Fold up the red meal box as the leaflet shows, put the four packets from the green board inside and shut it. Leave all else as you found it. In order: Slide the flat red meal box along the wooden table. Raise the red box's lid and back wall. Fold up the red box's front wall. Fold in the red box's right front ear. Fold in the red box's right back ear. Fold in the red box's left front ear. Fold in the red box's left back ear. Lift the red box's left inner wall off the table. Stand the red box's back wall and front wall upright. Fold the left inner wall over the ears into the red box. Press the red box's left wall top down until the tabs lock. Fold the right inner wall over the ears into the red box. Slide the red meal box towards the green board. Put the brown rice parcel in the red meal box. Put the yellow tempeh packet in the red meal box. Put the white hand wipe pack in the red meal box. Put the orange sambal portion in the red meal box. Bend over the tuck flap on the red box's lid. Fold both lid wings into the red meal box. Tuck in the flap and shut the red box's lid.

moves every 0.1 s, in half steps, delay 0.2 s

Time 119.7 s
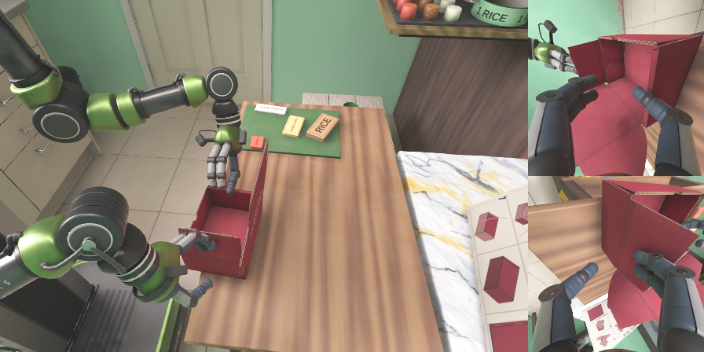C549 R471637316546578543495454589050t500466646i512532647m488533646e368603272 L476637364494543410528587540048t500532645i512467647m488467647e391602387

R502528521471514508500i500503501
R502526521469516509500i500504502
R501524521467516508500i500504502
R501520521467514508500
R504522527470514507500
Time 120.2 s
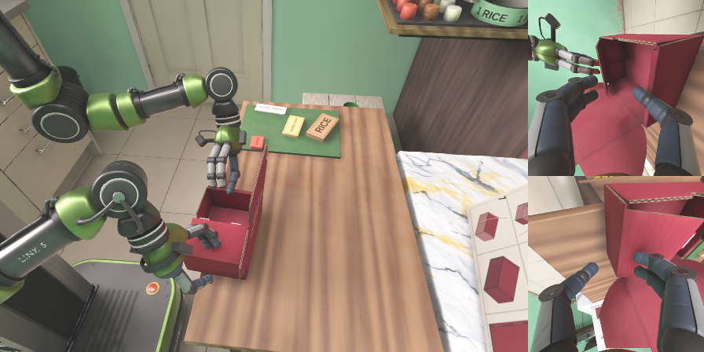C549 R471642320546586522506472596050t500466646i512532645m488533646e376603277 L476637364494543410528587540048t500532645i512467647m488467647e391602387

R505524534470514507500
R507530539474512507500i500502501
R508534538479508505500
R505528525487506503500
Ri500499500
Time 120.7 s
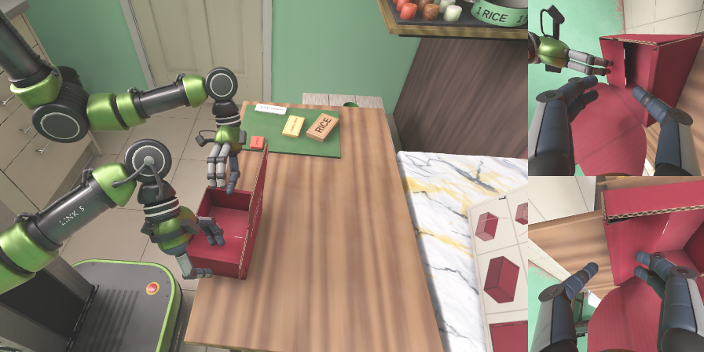C549 R471646325543590498516494598051t500466646i512535647m488533646e386601287 L476637364494543410528587540048t500532645i512467647m488467647e391602387

R503508504
R502504501499500502500i500498500
Ri500498500
Ri500497500
R504506502t500505500i500499499m500495500
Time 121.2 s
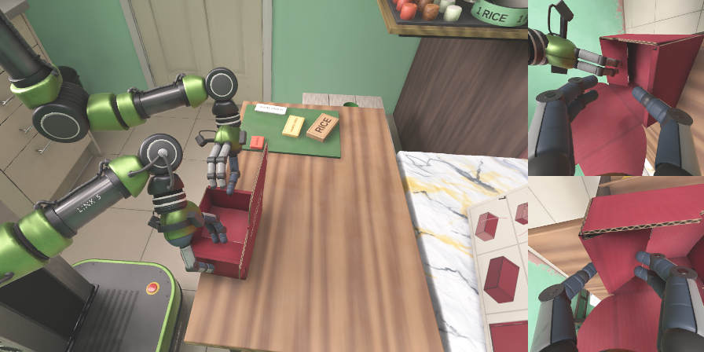C549 R471649328542590492519500598051t500466646i512535647m488533646e389600291 L476637364494543410528587540048t500532645i512467647m488467647e391602387

R506512505
R506516505500498500500t500505500m500495500
R504520505t500501500m500495500
R504524500m500495500
R502528496t500501500m500495500
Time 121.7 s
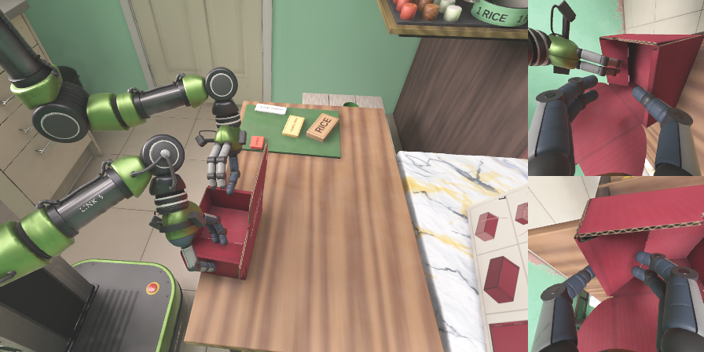C549 R472651329542590492519500598046t500468646i512535646m488529647e390599291 L476637364494543410528587540048t500532645i512467647m488467647e391602387

R502532492m500495500
R502534492m500499500
R500532491t500506498i500496500m500496499
R500526491t500507498i500495500m500496499
R501520489502500501500
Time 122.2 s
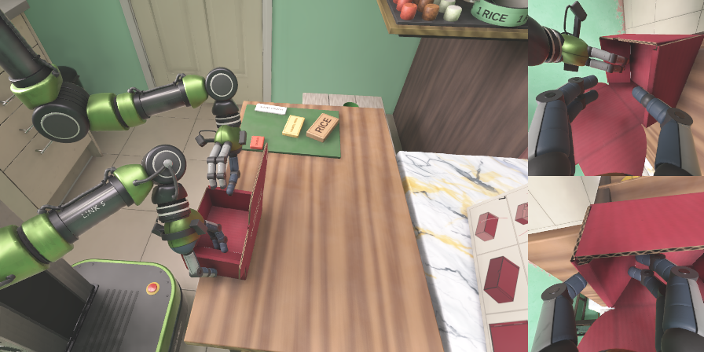C549 R472656328542590492518500598043t500469646i512535646m488524646e389600291 L476637364494543410528587540048t500532645i512467647m488467647e391602387

R501512489504498500500t500504500i500496500m500496500
R501506489510496498500t500504500i500497500m500496500
R498502490514492498500t500504499i500496499m500495499
R498500490521490498500t500505499i500495499m500493499
R497500487527486496500t500506499i500495499m500492498
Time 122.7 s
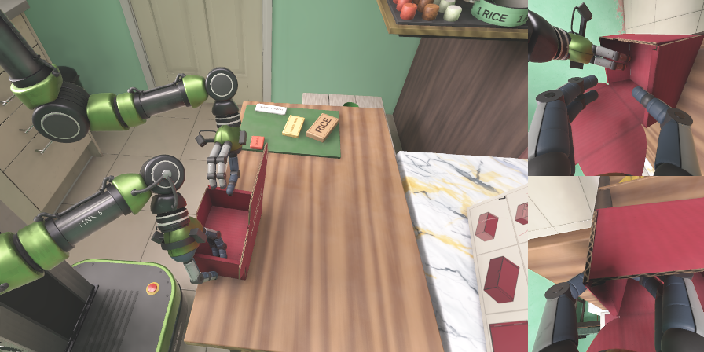C549 R471659326543590496517496599031t500477644i512529646m488521646e388600289 L476637364494543410528587540048t500532645i512467647m488467647e391602387

R499500488530486493500t500505499i500495499m500491498
R498500490522488496500t500505499i500495499m500489497
R501500494513494497500t500505499i500494499m500488497
Rt500505499i500493499m500486496
R501500498t500506498i500491498m500485495
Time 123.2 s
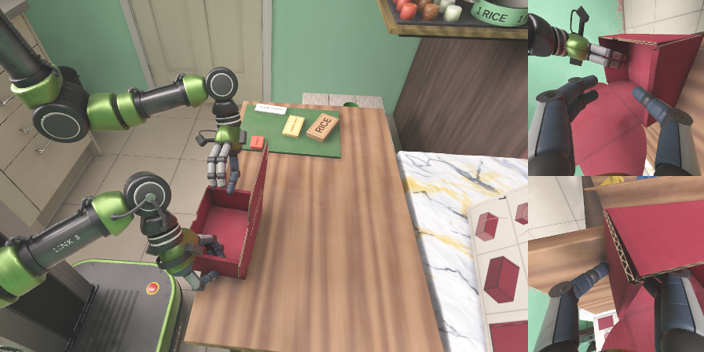C549 R471659325545588516508479597023t500483643i512525645m488521647e380602281 L476637364494543410528587540048t500532645i512467647m488467647e391602387

Rt500507498i500490498m500484495
R503502499t500508498m500483495 L502502501500500500500
R503502499t500509497i500490497m500483494
Rm500482494
Rt500510496i500489497
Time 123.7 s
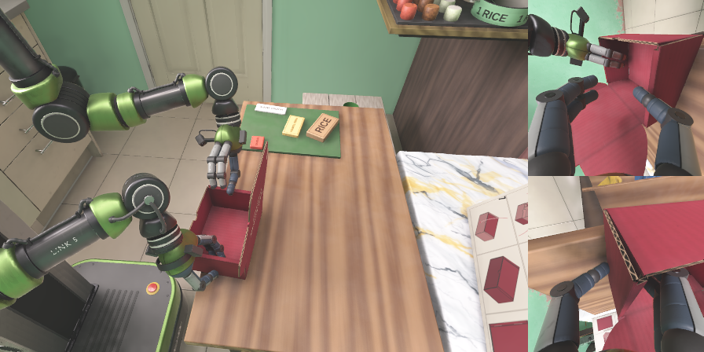C549 R471659325545588517507478597021t500484643i512524646m488520647e379602280 L476637364494543410528587540051t500535645i512467647m488467647e391602387

Rt500511496i500488497m500481493 Lt500528498
R499500497504498500500t500512495 L504510502t500526498
R497500492514494498500i500488496m500480492 L502508501t500525498
R496498491519492498500t500513495i500487496 L502506501t500524498
R497500492t500513494m500479491 L502504501t500522499
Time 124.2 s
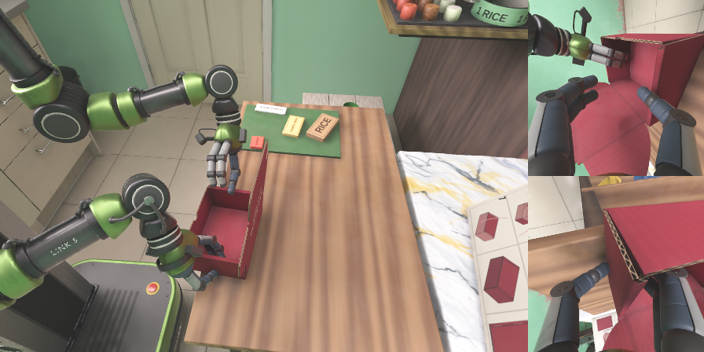C549 R471659325545588517507477597020t500484643i512523646m488519647e379602280 L476636364494543410528587540055t500539646i512467647m488467647e391602387

R499500493507496499500i500487495m500479491 L502504501t500520499
R498502495t500514494i500486495m500477491 Lt500518499
Lt500516499
Rt500514494i500488496 Lt500514499
Rt500515493i500489496m500479491 Lt500512499
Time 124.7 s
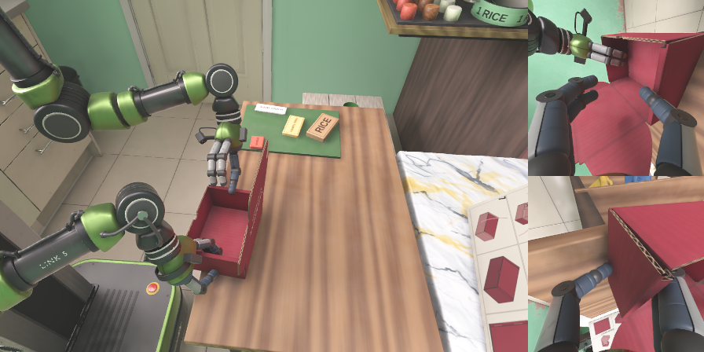C549 R471658324545585526503469595012t500488641i512518644m488516646e376603277 L476635364494543410528587540058t500543647i512467647m488467647e391602387

Rt500516493i500490497m500479491 Lt500510499
Rt500517493i500490497 Lt500509499
Rt500517492m500480491 L498506499t500508499
Rt500518491i500489496m500478490 Lt500507500
Rt500519490i500488495m500477489 Lt500506500
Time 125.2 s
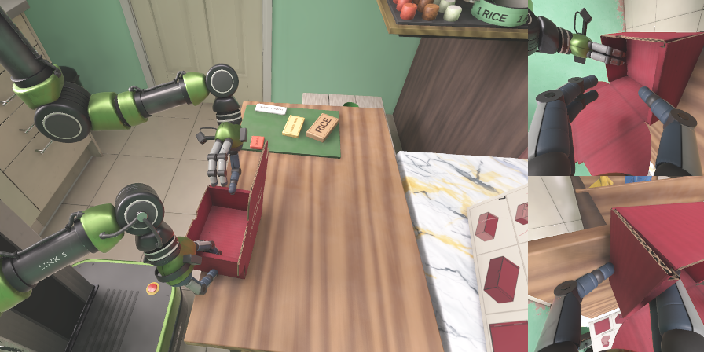C549 R471659324545586526503469595004t500491641i512513644m488511645e376603277 L476635364494543410528587540057t500541646i512467647m488467647e391602387

Ri500487495m500476488 Lt500504500
Rt500520490 Lt500503500
Rt500521489i500486495m500475488 Lt500502500
Lt500501500
R498498499 Lt500500501
R496496498t500522488i500486494m500475487 Lt500499500
Lt500498500
Lt500498500
Lt500498500
Lt500498500
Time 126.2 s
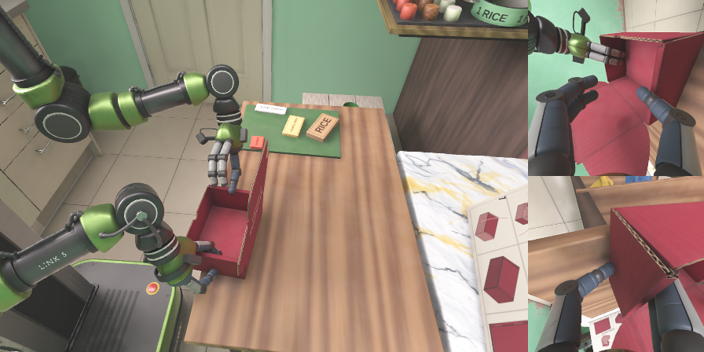C549 R471658323545586526503470595004t500491642i512512644m488510646e375603277 L476636364494543410528587540054t500538646i512467647m488467647e391602387

Lt500498500
Lt500498500
R499502502496502500500
R499506502487506503500
R498506504480510503500t500520490i500488495
